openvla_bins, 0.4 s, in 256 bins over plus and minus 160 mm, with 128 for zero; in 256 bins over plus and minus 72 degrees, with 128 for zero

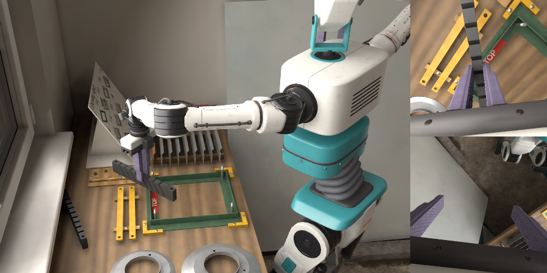R 464 -327 1924, 1 85 52, -67 39 -63, 128. L -205 130 1723, 1 86 51, 62 -41 67, 18. Base. Camera 1135, -1 -85 -52

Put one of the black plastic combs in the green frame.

128 128 128 128 128 128 255 186 100 176 127 94 107 0 128 128 128
